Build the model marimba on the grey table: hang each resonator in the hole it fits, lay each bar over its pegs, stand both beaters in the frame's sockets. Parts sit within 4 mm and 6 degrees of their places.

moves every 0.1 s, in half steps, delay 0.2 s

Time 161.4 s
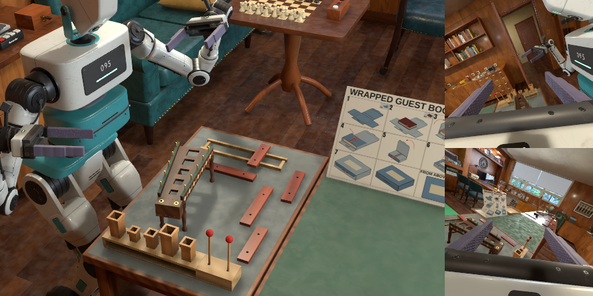C535 R417715569600507503505474404128e338780593 L474699674461507408412526540128e478762757

hold
B500500494
B500500479
R499500499 B500500461
L500500497 B500500450
B500500451
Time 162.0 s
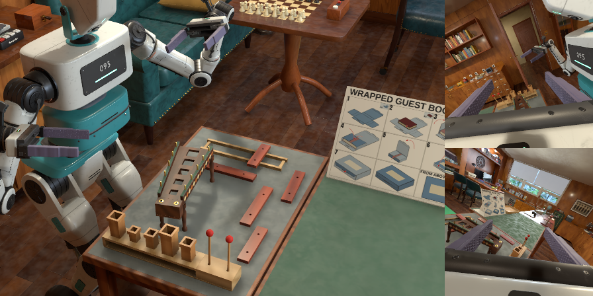C535 R412715568600507499501474403128e336780594 L474699671457507410414526543128e480762754

B500500463
B500500481
hold
L500500503
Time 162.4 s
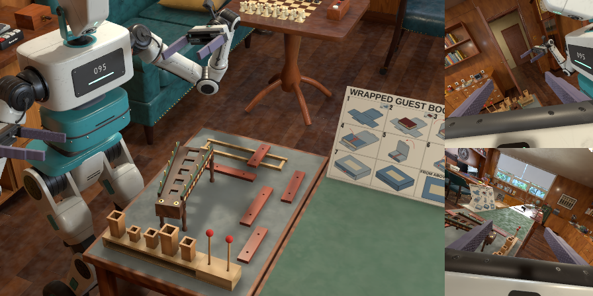C535 R395715564599507486488474404128e323780601 L470699658446507416420526554128e488762740

R501500501
hold
hold
R512508495502502504460 L510504501503494503500
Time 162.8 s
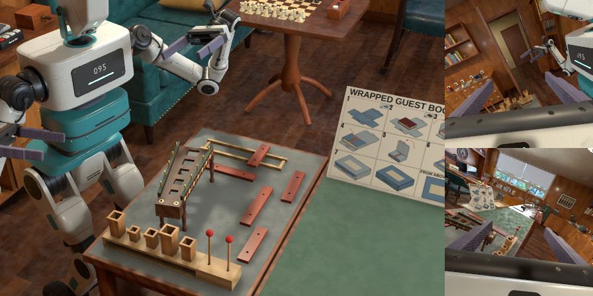C535 R396715564599507486488474404128e322780601 L470698658446507416420526554128e488762739

R528516490505504507460 L520510502506488502500
R550528483508506512460 L533518505510482504500
R567540476509508516460 L544522507515474508500
R576548471512512519460 L553526507518470510500
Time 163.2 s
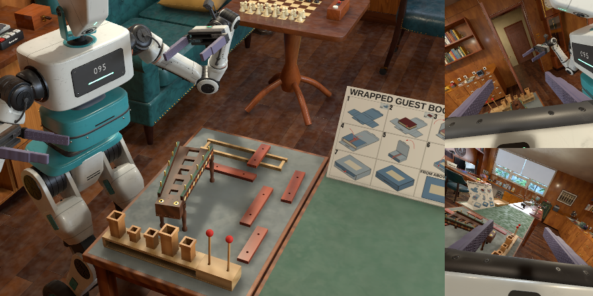C535 R400717563598511484487476404113e322779601 L473700659451509414417523550128e488762741

R580550470514512520468 L557530508518468510500
R585552471513512522500 L557530508517468507500
R586552469513514522500e515458438 L556530509519468509500
R585550471513514522500e529456435 L557530511519466509500
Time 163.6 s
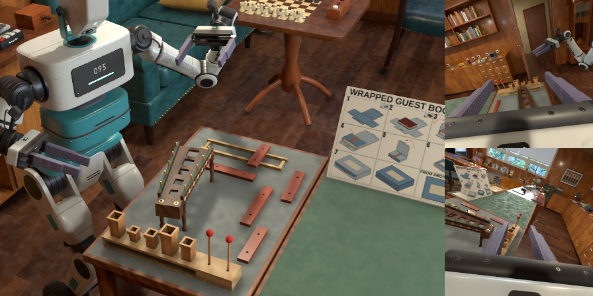C535 R417728556594527479483483403052e320774594 L485706660470518406406511532128e486761751

R585550474514512520500e544456435 L557532511519466509500
R583552475514512520500e560462441 L556530512519468509500
R585552476513514522500e581472451 L556530512518468510500
R586550478514514523500e598480461 L557532514516468509500
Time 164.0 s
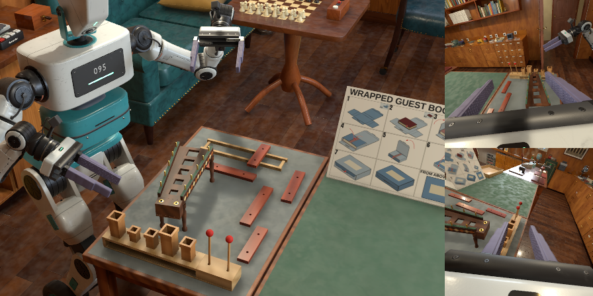C535 R436739550586544474476489403052e325765580 L497713663493530405400502508128e484758759

R587550481515512522500e608486475 L557532514517468507500
R585550482514512520500 L555530514519468509500
R586550485513512522500 L555530517519466509500
R584550486513512522500 L555530517519466509500
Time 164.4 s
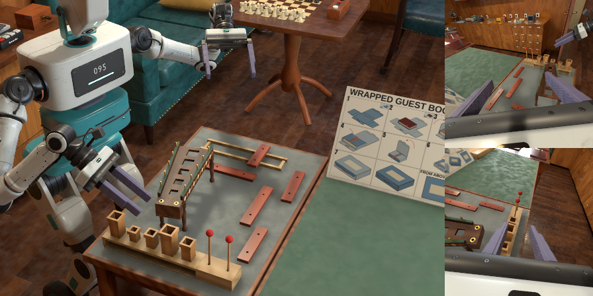C535 R454750546574561472469495405052e345760571 L510720665513543410401496484128e484753766

R580550488512512519500 L555530517519468509500e511460515
R572548491511510518500 L555530517516468509500e512458508
R563546492509508516500 L555530517516468509500
R545538494506506511500 L554530518519468509500
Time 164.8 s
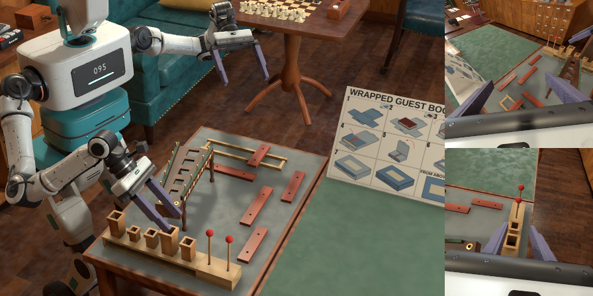C535 R472762543561574473461499408052e368756571 L522726669530556423409493459128e486744770

R527530497503504505500 L552530519519466509500
R513516498 L549528520517466507500
L549528520517468507500
L549528517516470509500
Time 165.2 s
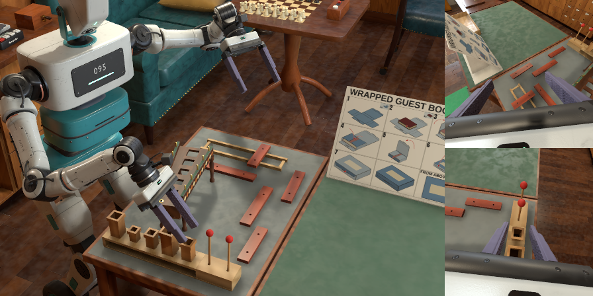C535 R480769541554580474457499409052e380752573 L535734673544569443425495434128e491733769

L545526516516472509500
L533520514513478506500
L522512509509486502500
L509506505504492501500
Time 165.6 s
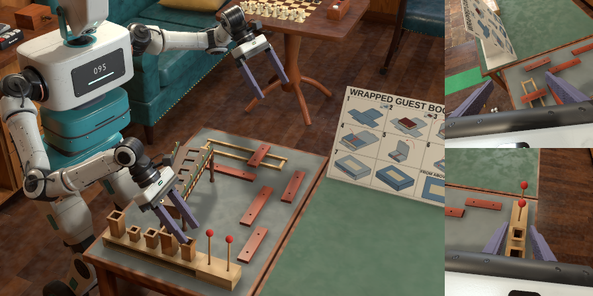C535 R480769541555580474458499409052e380752573 L544739676549577460438498421128e495733761

hold
L500500500
hold
R500502500
R499510499
R499518499
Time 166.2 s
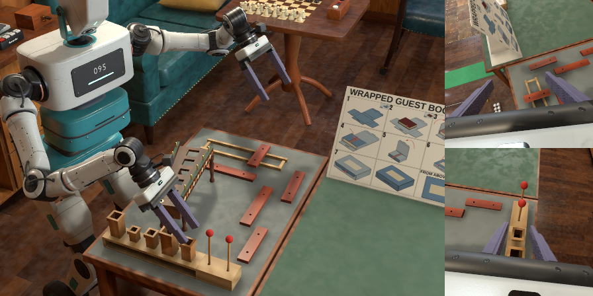C535 R480769541555580474458499409052e380753573 L546740677550579465443500418128e497733758

R499522499503502500500
R499524499
R500522500500500500500
R500516500500500500473
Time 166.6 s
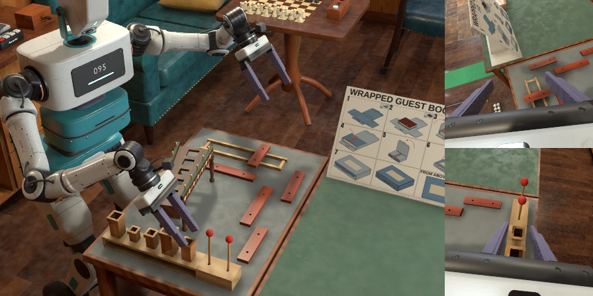C535 R480773541554580474457501410052e378754574 L546740677550579465443500418128e497733758

R500508500
hold
R500502500
hold
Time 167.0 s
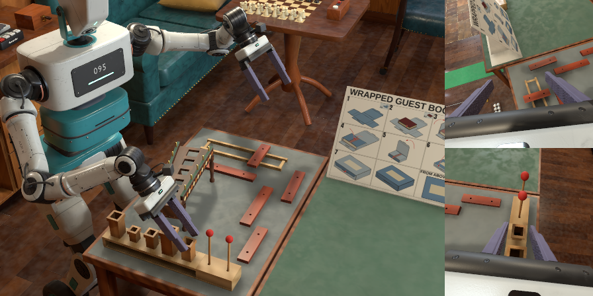C535 R480776541554580475457501410052e378755574 L546740677550579465443500418128e497733758

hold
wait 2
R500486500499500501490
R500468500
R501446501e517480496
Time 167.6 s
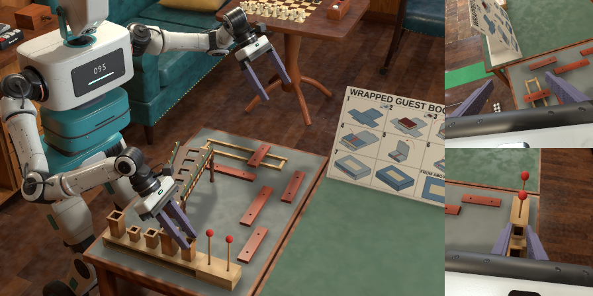C535 R480776541555580475457501410033e378756574 L546740677550579465443500418128e497733758

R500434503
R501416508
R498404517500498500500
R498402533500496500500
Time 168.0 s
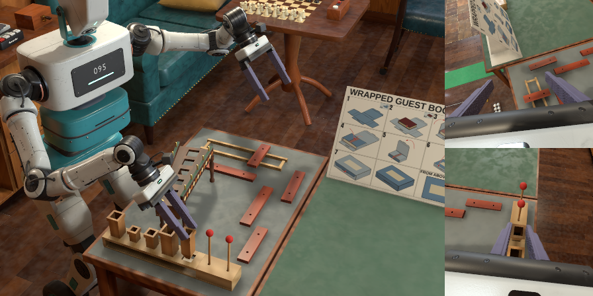C535 R480766541554580474457500410034e381751573 L546740677550579465443500418128e497733758

R496410547500496500500e512446484
R494424567500494500500e502444480
R492438581500492500500e505456488
R492458594503492500500e501464490
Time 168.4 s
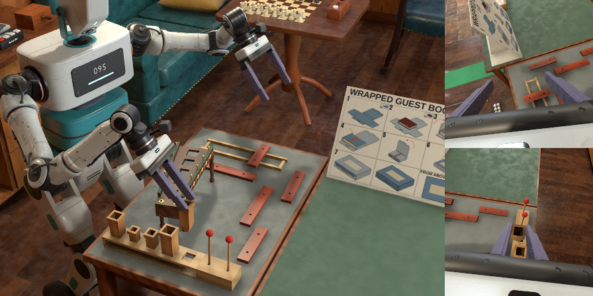C535 R480746548555580475459500409032e385740570 L546740677550579465443500418128e497733758

R491474604503492500500e501462490
R491482607501490501500e499466492
R491486607501490501500e501460493
R491490607501490501500e510454498
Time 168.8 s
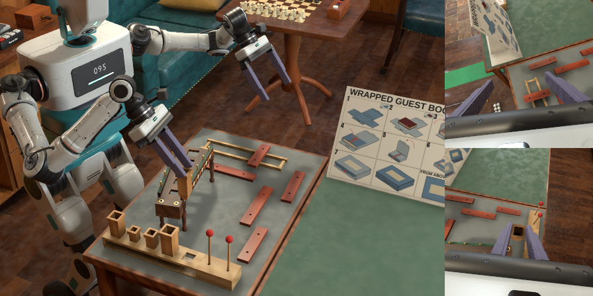C535 R478735568557579478463500407032e385731568 L546740677550579465443500418128e497734758

R491492607503490500500e516458503
R492502605503490500500e514460505
R492516600501490501500e519474509
R492540584501492501500e518502510
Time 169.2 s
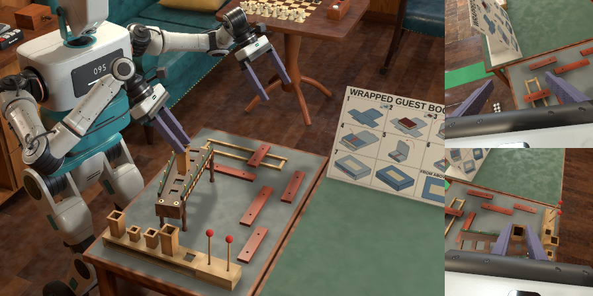C535 R476733591558580482470500405032e387722567 L546740677550579465443500418128e497734758

R495558563501494501500
R496554534
R498542514
R500522503
